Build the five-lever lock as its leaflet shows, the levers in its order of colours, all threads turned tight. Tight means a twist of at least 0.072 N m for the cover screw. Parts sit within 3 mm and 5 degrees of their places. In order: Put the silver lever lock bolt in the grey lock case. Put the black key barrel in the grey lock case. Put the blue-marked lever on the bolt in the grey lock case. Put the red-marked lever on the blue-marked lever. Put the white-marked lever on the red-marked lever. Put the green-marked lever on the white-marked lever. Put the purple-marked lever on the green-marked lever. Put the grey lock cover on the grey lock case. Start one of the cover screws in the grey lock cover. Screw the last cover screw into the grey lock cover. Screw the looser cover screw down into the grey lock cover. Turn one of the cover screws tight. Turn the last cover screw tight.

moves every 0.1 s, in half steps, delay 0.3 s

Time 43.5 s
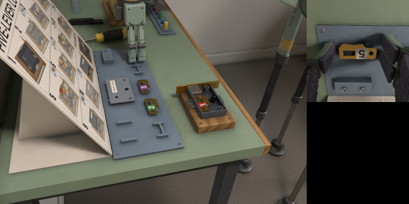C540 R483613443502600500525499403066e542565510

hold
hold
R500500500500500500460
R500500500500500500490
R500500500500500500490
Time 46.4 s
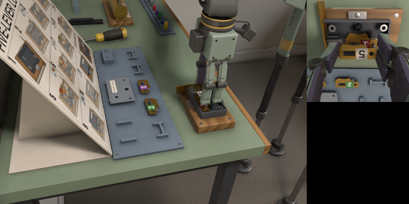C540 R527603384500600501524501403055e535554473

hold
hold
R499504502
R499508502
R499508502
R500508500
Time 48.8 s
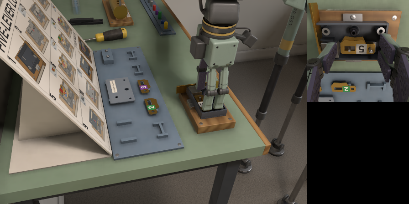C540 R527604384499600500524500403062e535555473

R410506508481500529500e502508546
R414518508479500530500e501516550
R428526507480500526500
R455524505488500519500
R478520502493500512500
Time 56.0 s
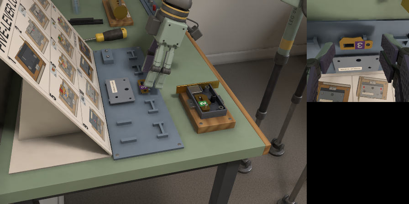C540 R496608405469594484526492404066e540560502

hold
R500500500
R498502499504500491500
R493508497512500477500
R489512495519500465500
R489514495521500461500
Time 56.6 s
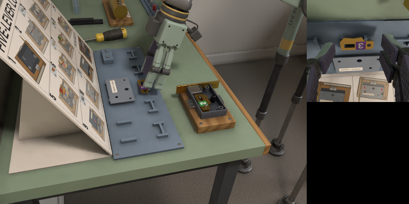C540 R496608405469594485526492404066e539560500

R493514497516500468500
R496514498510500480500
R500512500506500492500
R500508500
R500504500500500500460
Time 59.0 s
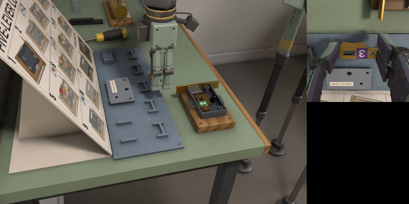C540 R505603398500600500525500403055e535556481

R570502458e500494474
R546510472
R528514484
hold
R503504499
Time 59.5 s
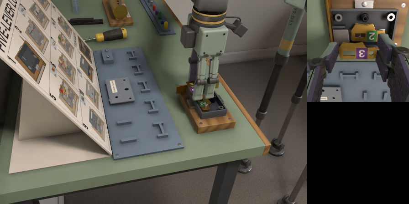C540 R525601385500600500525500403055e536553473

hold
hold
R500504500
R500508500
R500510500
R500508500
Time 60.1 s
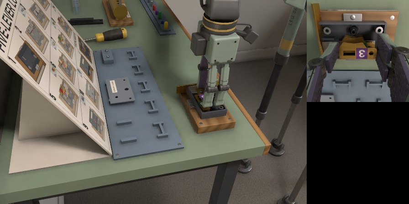C540 R528603384500600500525500403055e535554473

R500506500
R498506499
hold
R500502500
hold
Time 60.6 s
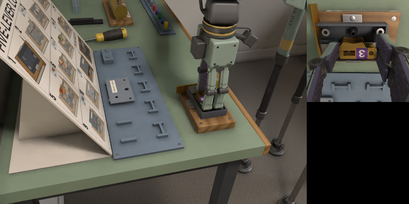C540 R528605384500600500525500403055e535555473

hold
hold
R500500500500500500510
R500500500500500500506
hold
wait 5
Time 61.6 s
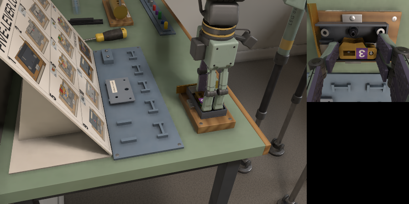C540 R528606384500600500525500403055e535555473

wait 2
R495492502
R487482505499496502506
R464478513496480509500
R441478521493462517500e504494532
R422484526494440526500e505498545
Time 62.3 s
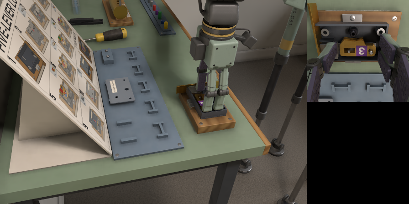C540 R527605384500600500525500403061e535555474

R407490531496422535500e505506556
R404496532501414539500e504516558
R401500535507412540500e506518559
R404506533514412534500e505518545
R408510533520416526500e501520529
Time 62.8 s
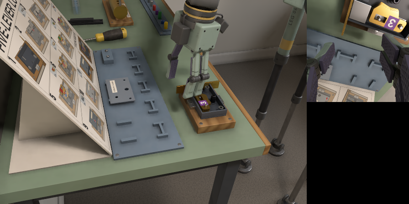C540 R508600390481598491567506426067e536556485

R419514529525420519500e498520514
R428518526526424515500e498514506
R452518517520442510500e497510501
R475516509513464505500
R490510502507482503500
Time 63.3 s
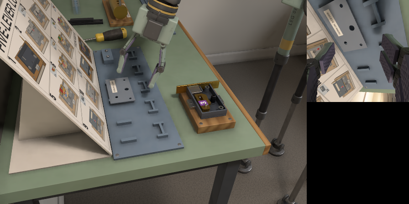C540 R484603399467593484594533496067e536561492

hold
hold
R500498500499500502500
hold
hold
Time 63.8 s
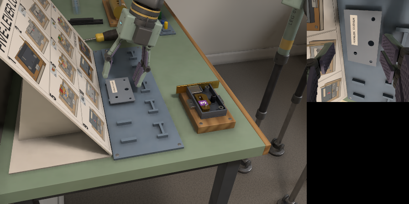C540 R479605401468593485591535521067e536562492

R496508498508500482500
R493516495517500466500
R490524492520500458500
R492526494520500463500
R494522498514500471500
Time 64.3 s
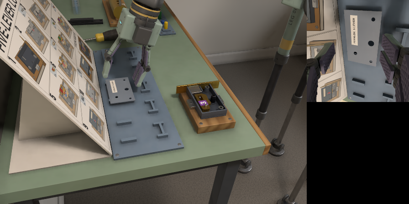C540 R479606401475596488594527522067e534562485

R499520497509500484500
R500514500
R500508500500500500460
R499502502499500502460
R500500500500500500460
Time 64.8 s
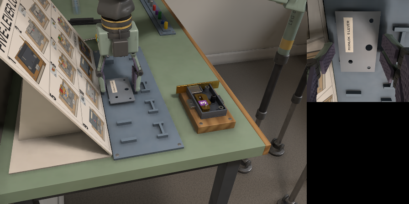C540 R477612399501600500597499525067e532566469

R500500500500500500460
R500500500500500500490
R500500500500500500490
R500500500500500500490
hold
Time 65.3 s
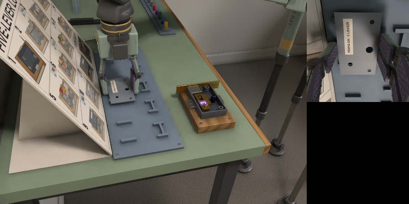C540 R477613399500600500597500525058e532566470

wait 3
R503488499e503486499
R512474496
R541460489
R573458481
R602462473e506474526
R622470468e507476525
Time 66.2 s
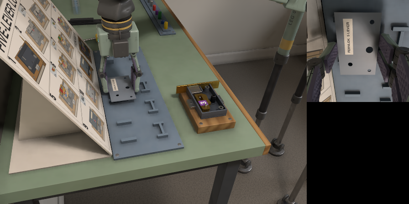C540 R479609399500600500597500524058e533563471

R629480465e506480516
R631486466e505484504
R619496470e503490499
R601502475e501494492
R569508481e500498494
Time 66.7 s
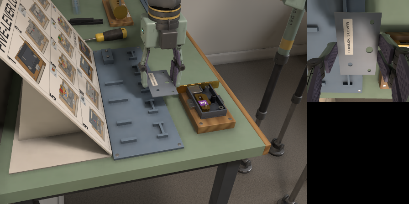C540 R508601391499600500597501525058e535557476

R540512488
R518510494
hold
hold
hold
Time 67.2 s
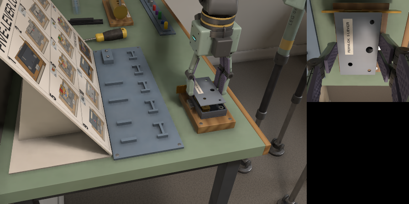C540 R528603386500600500597500525058e535556475

R500504500
R500508500
R500510500
R500508500
R500506500
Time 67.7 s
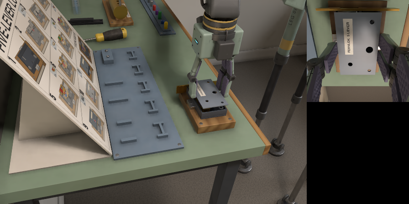C540 R528604386500600500597500525058e535557475

R500506500
hold
R500502500
hold
hold
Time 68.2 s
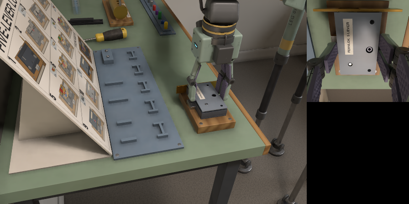C540 R528606386500600500597500525058e534558475

hold
R500500500500502500510
R500500500500502500506
R500500500500500500500
hold
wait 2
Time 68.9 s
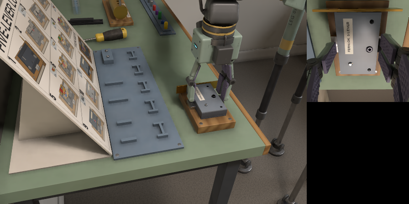C540 R528606386500600500597500524065e534558475

R493490506500498500460
R483482515500494500460
R460480533500482500460
R437482552500466500461e503502538
R418488567500448500500e503512549
R407492576500434500500e503516549
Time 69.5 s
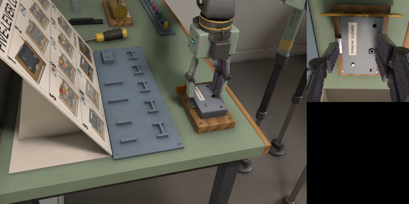C540 R524603389500600500595500530046e535558478

R403500583500428500500e506510548
R403502583500426500500e512492544
R400504584501426503500e508500534
R404506579501428503500e503510523
R401512580500426500500e500516515
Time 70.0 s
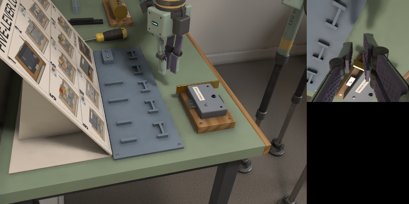C540 R500602410501600500563500577015e536560490

R404514579500426500500e499516508
R413516572499430502500e498512504
R427516561501434503500
R448518541501448503500
R471516523501466503500
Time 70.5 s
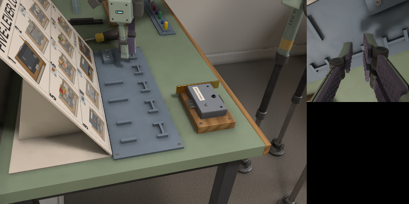C540 R475604430501600499503501600015e536563494

R488510508501484503500
hold
hold
hold
R498506499
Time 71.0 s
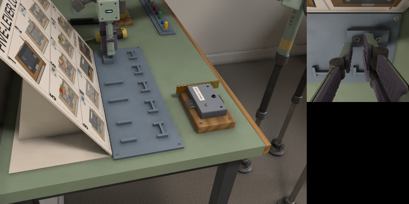C540 R467608437500600500475500597015e536565493

R498512499
R501514498
R501512498
R500508500
R500506500
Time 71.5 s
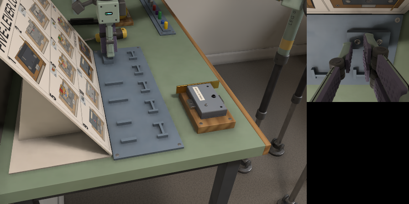C540 R467609437500600500476500597015e535566493

R500502500
hold
R500500500500500500485
hold
hold
hold
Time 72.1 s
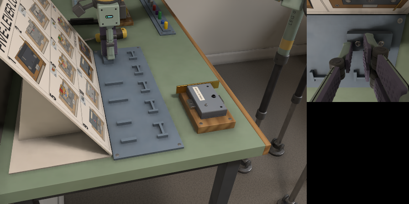C540 R467611437500600500476500597015e535567493

hold
hold
hold
hold
R500486500
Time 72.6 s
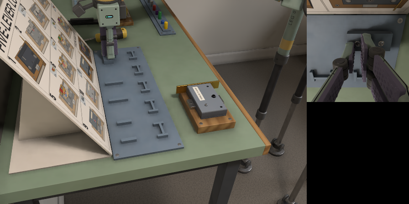C540 R467611436500600500476500597008e535567493

R503472497
R520458482500498500500
R543452464500492500500e505472498
R569458440500480500500e505472498
R590470425501468498500e503484497
R597482417499460497500e499494491
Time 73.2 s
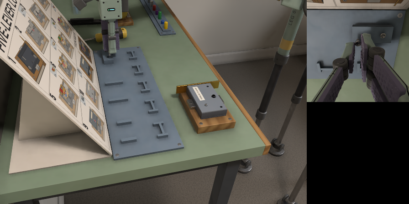C540 R472603433499600500473500596008e536563493

R597488419499454497500e496498483
R599492418499450497500e494496474
R600494416501450498500e500474470
R602498412501450498500e501470461
R601500414499450497500e496484453
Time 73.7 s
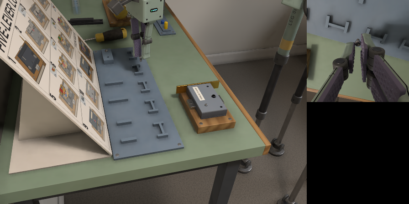C540 R496598412499600500440500580008e536560490

R600502416499450497500e492500447
R594504420498452499500e492502440
R587508426498452499500e494506441
R577510435498454499500e495508444
R553512455500466500500e497508455
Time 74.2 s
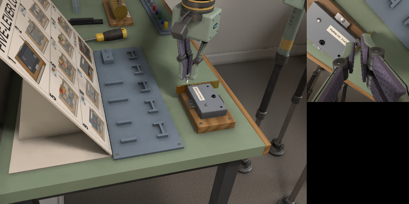C540 R523598390500600500411500546008e535556477

R530512474500480500500e497508475
R514508488499490497500e499506493
hold
hold
hold
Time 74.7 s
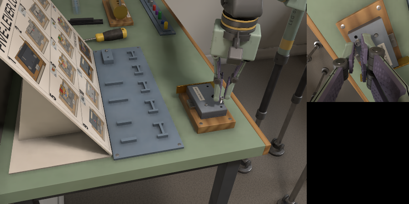C540 R535600379500600500402500520008e534558468

R499506502
R499512502
R500512500
R500510500
R500508500
R499506502
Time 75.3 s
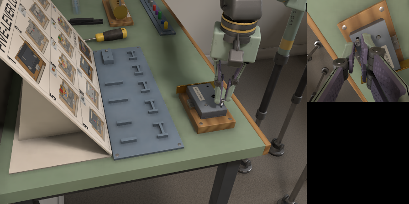C540 R535602379501600500402501520008e534559468

R500504500
R500504500
hold
hold
hold
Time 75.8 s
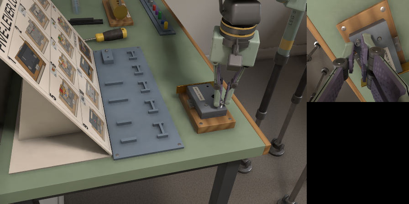C540 R536604379500600500402500520008e534560468

R500502500
R500506500
R500508500
R500508500
hold
R500506500500504500500
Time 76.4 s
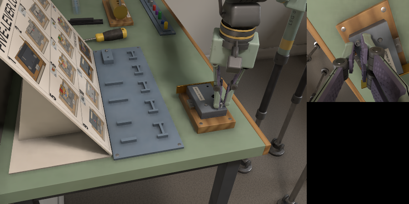C540 R536605379500600500402500520008e534561468

R500506500500528500500
R503506499502556501500e504486502
R503506497502586501500
R504506495500610500500e508472501
R504506495500620500500
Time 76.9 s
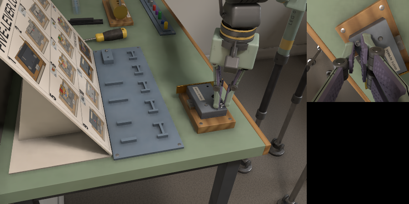C540 R536605379500600500408500539008e534559468

R502506494500624500500e510468498
R500506494502624501500
R499504493502624501500
R497504492500622500500e503494493
R496504494500624500500
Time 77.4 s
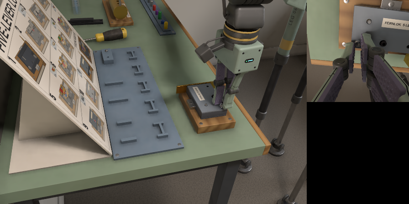C540 R537605378500600500487500599008e536552468

R494504493500622500500e499504493
R493504495500620500500e499502493
R493504497500622500500
R492504499500624500500e499504497
R491504501502626501500
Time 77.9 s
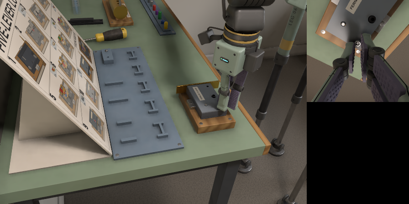C540 R536605376500600500582500557008e536551466

R491504501502624501500e498504499
R492504503502624501500e498502504
R491504505499620502500
R493504506499622502500e499504508
R495504507502622501500
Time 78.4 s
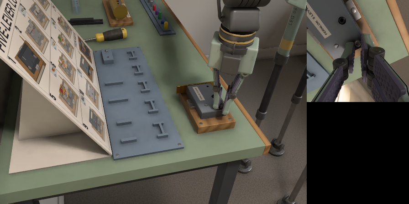C540 R534605376501600500587500451008e536551466

R497504507502622501500e500500506
R499504508500624500500e499502508
R501504509500622500500e501498509
R501504507500622500500e498506506
R503504508502624501500
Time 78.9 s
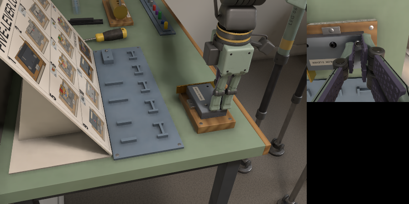C540 R533605378500600500495500400008e536551468

R504504506502618501500
R505504504500594500500
R503504503500568500500e508480506
R501504503502536501500
R499504502502514501500
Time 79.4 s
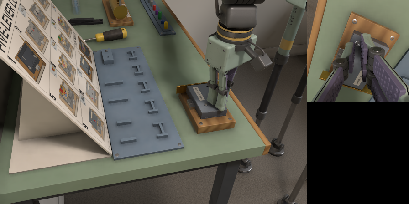C540 R534605379500600500412500452008e537549470

hold
hold
R500504500500500500510
R499504502500500500506
hold
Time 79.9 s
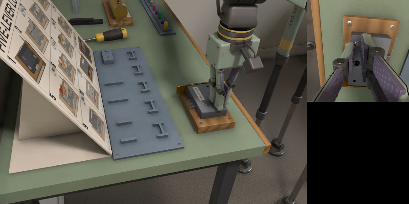C540 R535605379500600500406500467008e538547470

hold
hold
hold
R494492504500498500500
R484484513500494500500
R465482531500476500500
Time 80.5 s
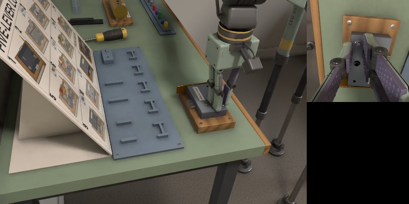C540 R534605380500600500406500467014e538547470

R446484547500452500500
R431488562500424500500e494522550
R421494571501406498500e495528552
R414496577502396501500e495534552
R416500576502394501500e496536546
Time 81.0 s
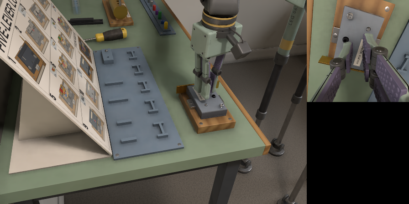C540 R524601389500600499422500438014e537550478

R416502577500390500500e497532542
R416504576500392500500e500528537
R415504575500392500500e500526530
R414506577502392501500e501524524
R417508574501392503500e500520520
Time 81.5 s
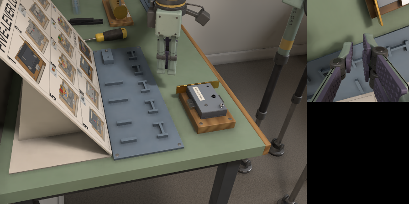C540 R501601409501600499506499400014e536559491

R417510574499394502500e500518515
R418510572499396502500e499514508
R421512571502396501500e499514502
R425514564501398503500e494510493
R433516557499402502500e495508491
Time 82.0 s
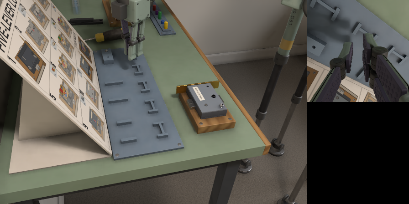C540 R479603429501600499586499449014e536564495

R454516537499424502500e495508491
R473514523501448503500e497506497
R488508508501474503500e497500497
hold
hold
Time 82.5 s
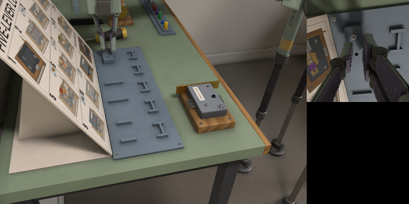C540 R464607442501600499598499520014e535567494

hold
R501506498
R502512496
R501514498
R501512498
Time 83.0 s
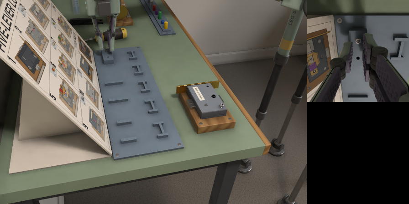C540 R464608443500600500597500524014e535567494

R500508500
R500504500
R500502500
R500500500500500500486
R500500500
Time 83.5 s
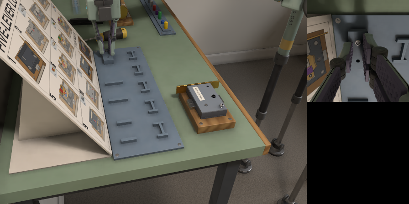C540 R464611442500600500597500524014e535568494

hold
hold
hold
hold
hold
